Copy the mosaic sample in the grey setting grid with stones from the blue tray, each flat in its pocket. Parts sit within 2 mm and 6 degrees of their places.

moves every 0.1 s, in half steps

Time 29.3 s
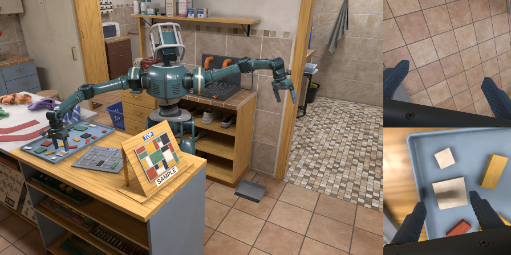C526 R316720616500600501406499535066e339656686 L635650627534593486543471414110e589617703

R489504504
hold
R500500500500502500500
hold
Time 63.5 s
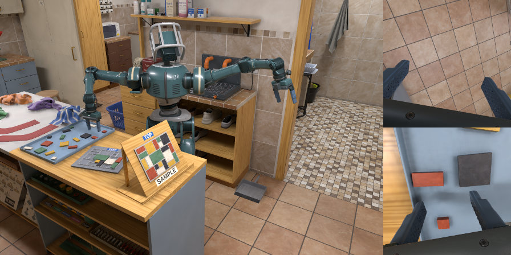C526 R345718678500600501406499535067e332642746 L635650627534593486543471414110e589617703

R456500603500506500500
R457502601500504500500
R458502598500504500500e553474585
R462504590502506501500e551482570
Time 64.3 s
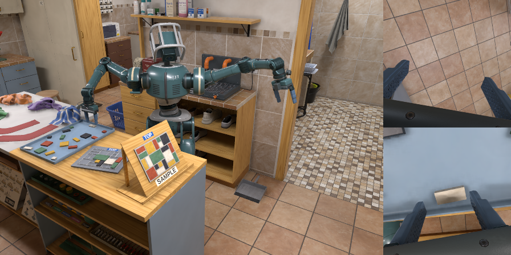C526 R331719709500600501409500541067e350633775 L635650627533593486543471414110e589617703

hold
R498502504
hold
hold
R498514499
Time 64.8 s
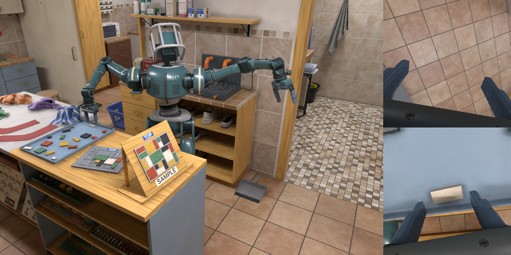C526 R331720711500600501409499541067e350633775 L635650627534593486543471414110e589617703

R498526499
R500528500
R500520500
R500512500
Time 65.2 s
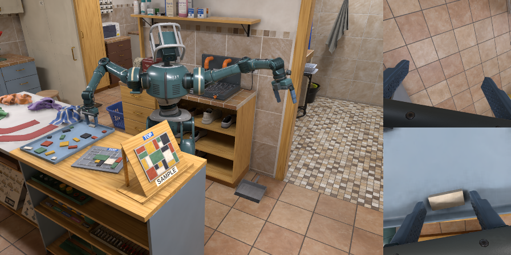C526 R331725711500600501409499541067e348634774 L635650627534593486543471414110e589617703

R500506500
hold
R500500500502500501500
R500500500502500501480
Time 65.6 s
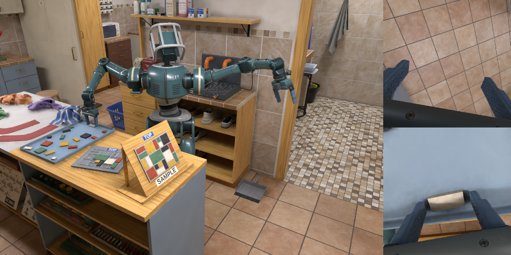C526 R331726711499600502409499541066e348634773 L635650627534593486543471414110e589617703

hold
hold
hold
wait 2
R501492498500500500496e502506505
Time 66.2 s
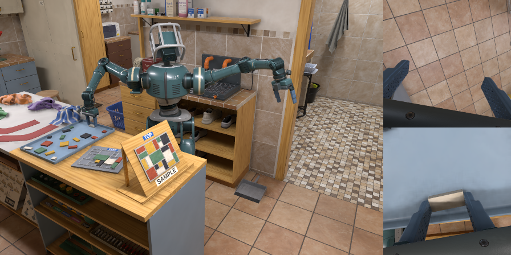C526 R331726711499600502409499541051e348634773 L635650627534593486543471414110e589617703

R502482496
R504470486
R509462471500502500500
R517464446500510500500
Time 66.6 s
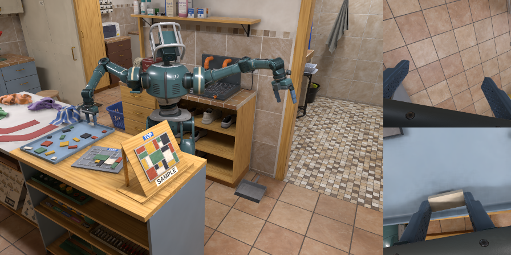C526 R331720708499600501409499542051e348634773 L635650627534593486543471414110e589617703

R525472423500522500500
R529484405500530500500e449524434
R533494398500534500500e446530417
R533498394500536500500e448534405
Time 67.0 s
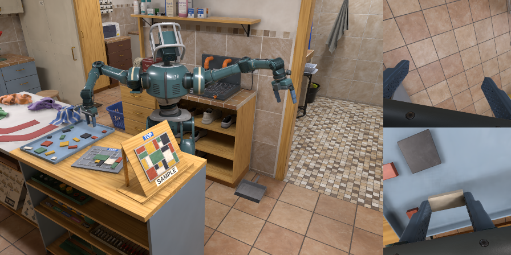C526 R337716689499600502419498559051e338638760 L635650627534593486543471414110e589617703

R534500395500538500500e455530399
R533500392498538499500e463530396
R533500394498538499500e472532396
R533498392498538499500
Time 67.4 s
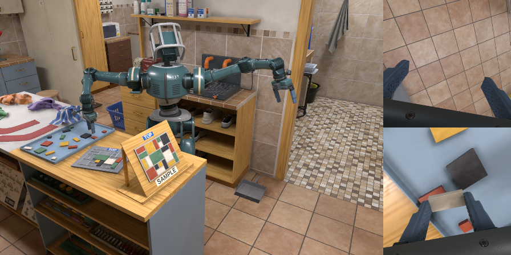C526 R344716667500600501438499578051e330644738 L635650627534593486543471414110e589617703

R533498392499538502500
R533500394499538502500
R533500394499538502500
R533500394500538500500
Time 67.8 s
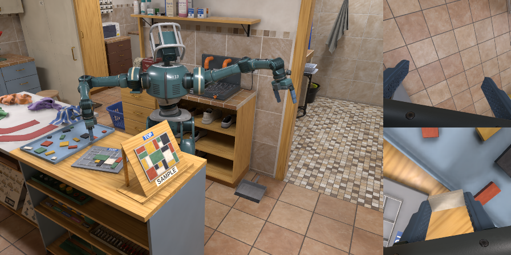C526 R351716644499600501461499592051e329651715 L635650627534593486543471414110e589617703

R534500395500536500500
R534500395498538499500e530518399
R533500394497538501500e537512403
R529502401499536502500e542508411
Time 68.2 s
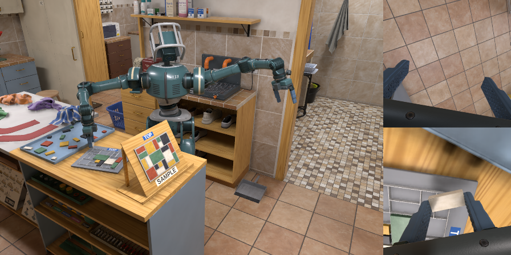C526 R357716625500600501484499599051e336655693 L635650627534593486543471414110e589617703

R527506409499536502500
R523510429499538502500
R516510448497536501500
R508508469497528501500
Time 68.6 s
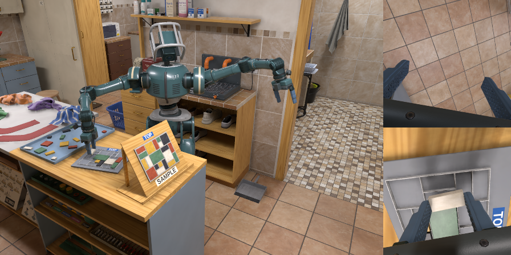C526 R363718607499600501514499599051e344657679 L635650627534593486543471414110e590617703

R503506484500518500500
R502504492500510500500
hold
hold
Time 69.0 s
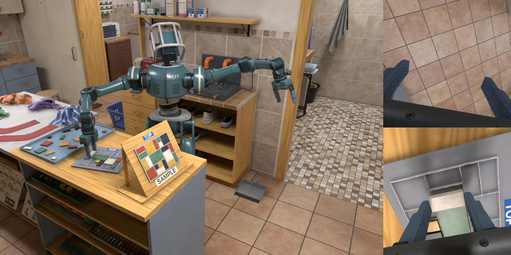C526 R364719604499600501523499597051e346658677 L635650627534593486543471414110e590617703

hold
R499508502
R499516502
R499518502
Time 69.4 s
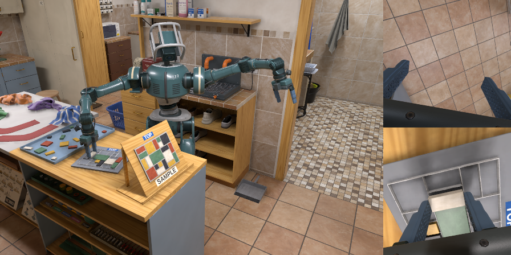C526 R364721605499600501523499597051e346658677 L635650627534593486543471414110e590617703

R500514500
R500512500
R500512500500500500510
R500508500500500500508
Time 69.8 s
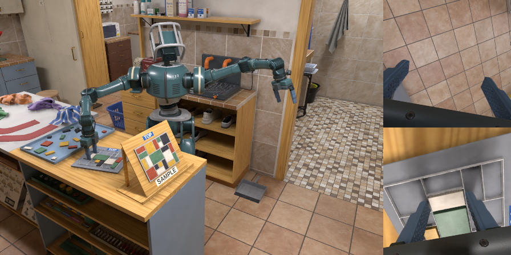C526 R363723605499600501523499597056e346659677 L635650627534593486543471414110e590617703

hold
hold
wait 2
R499488502
R495478506500500500497
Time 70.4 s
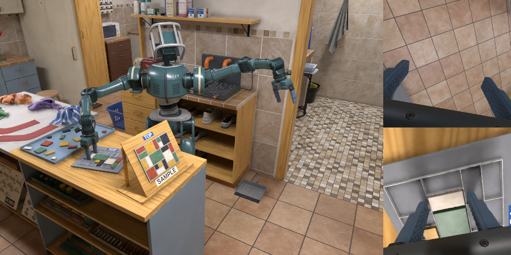C526 R363723605499600501523499597059e346659677 L635650627534593486543471414110e590617703

R483474521500506500500
R471478537500510500495
R454484556500514500500
R444490571500518500495
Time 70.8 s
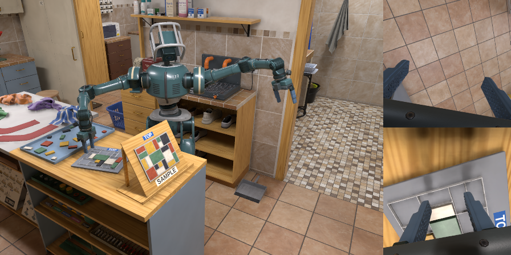C526 R356718614499600501530500595046e340657684 L635650627534593486543471414110e590617703

R437496581501518498500
R433500586501518498496
R430500587500518500500
R430500588502518501496
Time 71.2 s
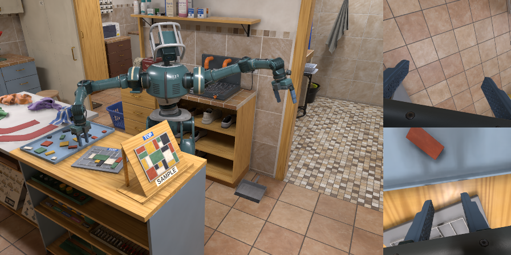C526 R342718632499600500543500590038e332654703 L635650627533593486543471414110e590617703

R430500587502518501500
R433502586501518498500
R434502584500518500500
R442504576500518500500
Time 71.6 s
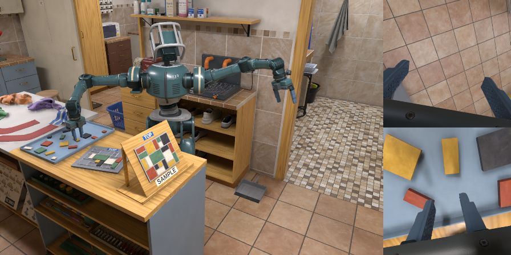C526 R329718649499600501554500584037e329648721 L635650627534593486543471414110e590617703

R450506563500518500500e499486555
R461510550502518501500e500492542
R473510534502514501500e501498525
R484506519500510500500
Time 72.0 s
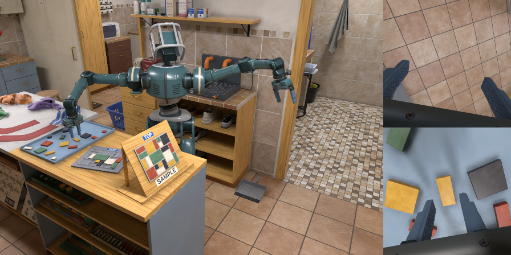C526 R321720659499600501563500577037e329646730 L635650627534593486543471414110e589617703

R491504509
hold
hold
hold
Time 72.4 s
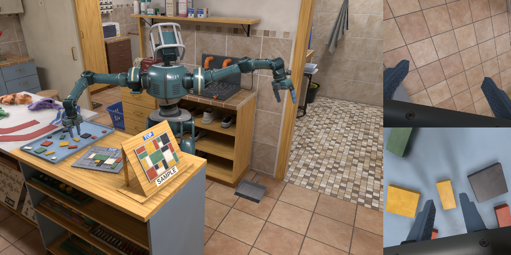C526 R321720659499600501564500577037e329646731 L635650627534593486543471414110e589617703

R501514498
R501526498
R500528500
R500520500
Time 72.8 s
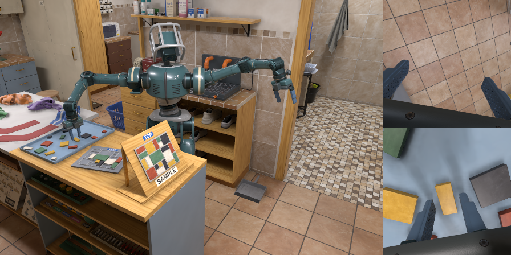C526 R321724659499600501564500577037e329646730 L635650627534593486543471414110e589617703

R500512500
R501506498
hold
R500502500
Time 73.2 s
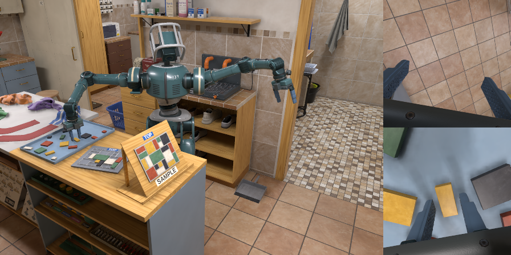C526 R321726659499600501564500577037e329647729 L635650627534593486543471414110e589617703

R499500502500500500481
hold
R500500500
hold
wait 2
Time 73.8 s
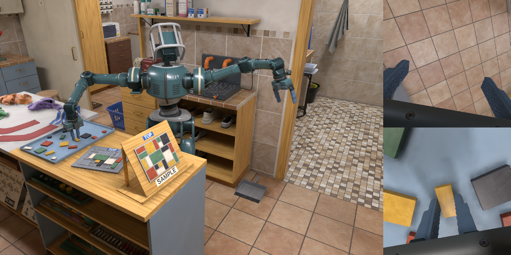C526 R321726659499600501564500577023e329647729 L635650627534593486543471414110e589617703

R501496498
R501492498
R501484498
R504478497500498500500
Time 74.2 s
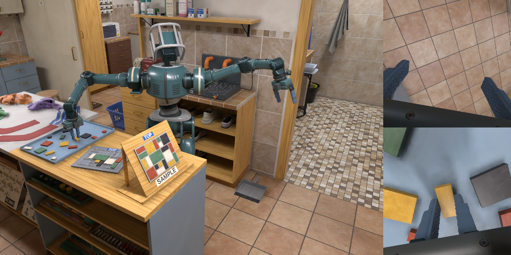C526 R321724659499600501564500577023e329646730 L635650627534593486543471414110e589617703

R508474488500488500500
R513472482500478500500
R517474473500468500500
R523478466500462500500
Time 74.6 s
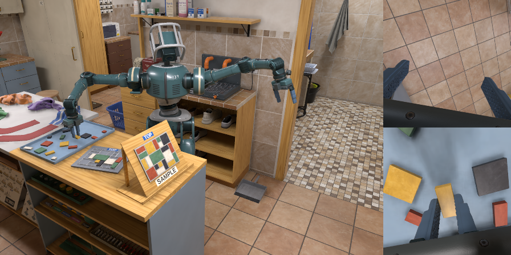C526 R323719655499600501553500585023e329647728 L635650627534593486543471414110e589617703

R524484463500460500500
R527490462500460500500
R527494462500462500500
R528496460500460500500
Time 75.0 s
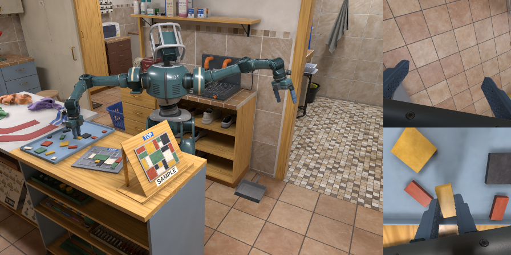C526 R329716647499600501523499597023e329649721 L635650627534593486543471414110e589617703

R528498460500460500500
R525500461500460500500
R525500461500460500500
R528500460500460500500
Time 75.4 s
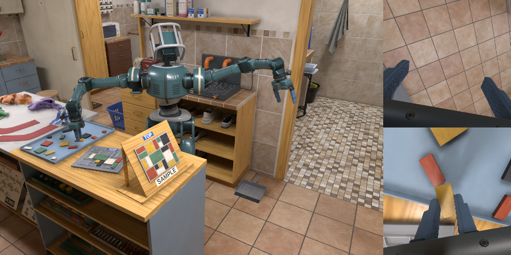C526 R335716638499600501494499600023e330652713 L635650627534593486543471414110e589617703

R528500460498462499500e505502461
R527500462498462499500
R525498461500460500500
R527500462500460500500
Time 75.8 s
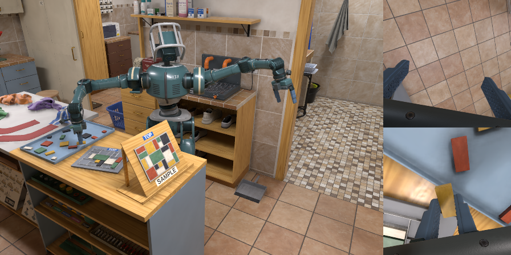C526 R340716630500600501466499594023e331652705 L635650627534593486543471414110e589617703

R528500460500460500500
R527500462500460500500
R528500460500460500500
R528500460498460499500
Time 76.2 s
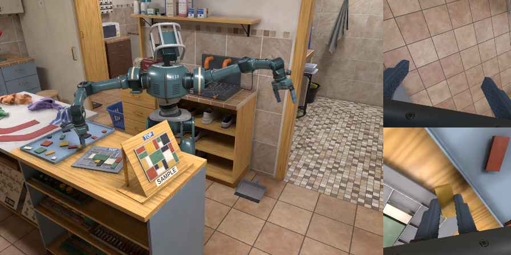C526 R346716622500600501440499580023e334654696 L635650627534593486543471414110e589617703

R528500460497462501500
R525500461499462502500
R528504460500460500500
R525506461500460500500
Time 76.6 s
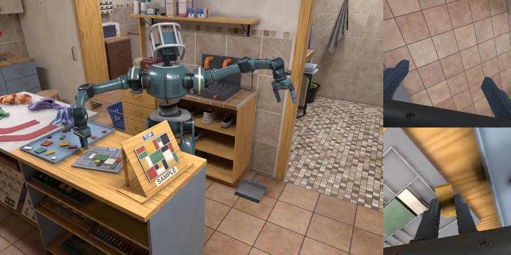C526 R351716615499600501422499563023e338656688 L635650627534593486543471414110e589617703

R523508465500460500500
R521508470500462500500
R518510475500460500500
R513508482498462499500
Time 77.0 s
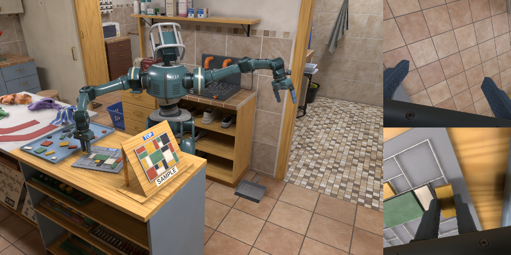C526 R356719608499600501406499535023e343657681 L635650627534593486543471414110e589617703

R508506488498470499500
R505504494500480500500
hold
hold
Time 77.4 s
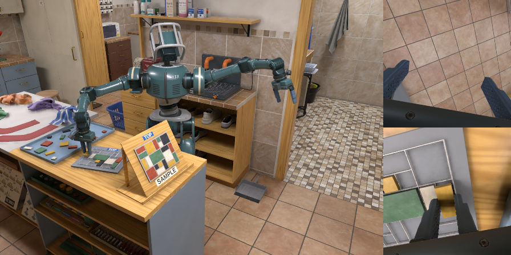C526 R357719606499600501403499523023e344658680 L635650627534593486543471414110e589617703

hold
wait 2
R500506500
R500512500500498500500
R500514500
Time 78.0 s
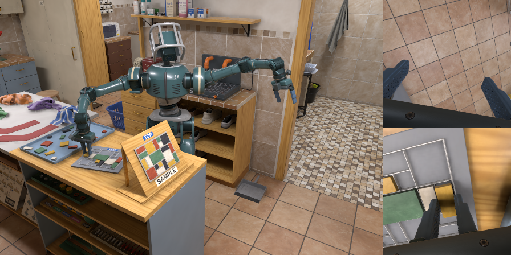C526 R357721606499600501403499522023e344658680 L635650627534593486543471414110e589617703

R500512500
R500510500
R500508500500500500510
R500504500500500500508
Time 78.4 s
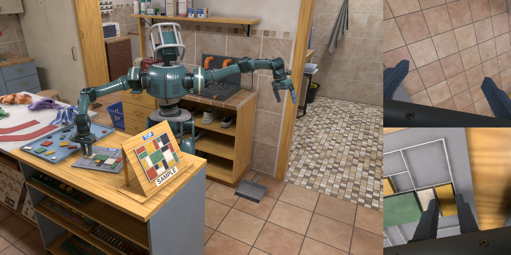C526 R357723606499600501402499522031e344659679 L635650627534593486543471414110e589617703

hold
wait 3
R496490505
R492482512500500500504
R481478526500494500500
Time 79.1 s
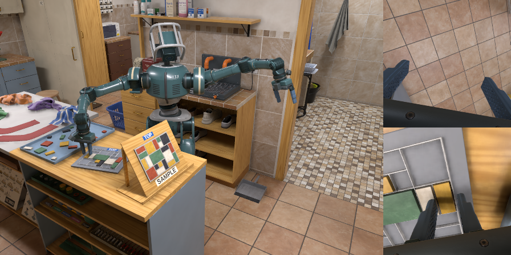C526 R356722607499600501402499522031e343658681 L635650627534593486543471414110e589617703

R469480543500488500505
R455486558500482500500
R446492572500478500506
R437498581501478498500
